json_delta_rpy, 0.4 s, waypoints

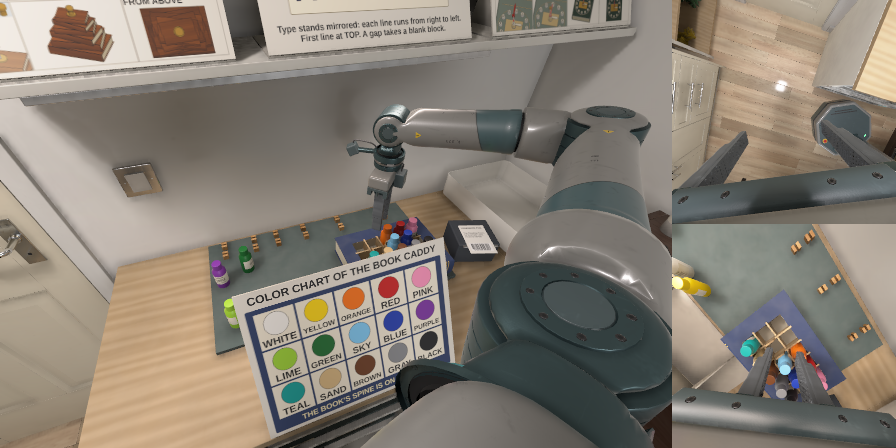R 455 -568 170, 1 0 -100, 34 -94 0, 40. L 435 545 333, 0 0 -100, 0 -100 0, 128. Base. Head -45 42. Camera 112 -60 696, 52 -53 -67, -71 -71 0

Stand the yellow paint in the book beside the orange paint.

{"right": {"position": {"x": 9.7, "y": 174.1, "z": -15.6}, "rotation": {"roll": -0.3, "pitch": 0.4, "yaw": 0.0}}, "left": {"position": {"x": 0.9, "y": 0.4, "z": -0.4}, "rotation": {"roll": -0.1, "pitch": 0.0, "yaw": 0.0}}, "head": {"pan": 0.1, "tilt": 0.0}}
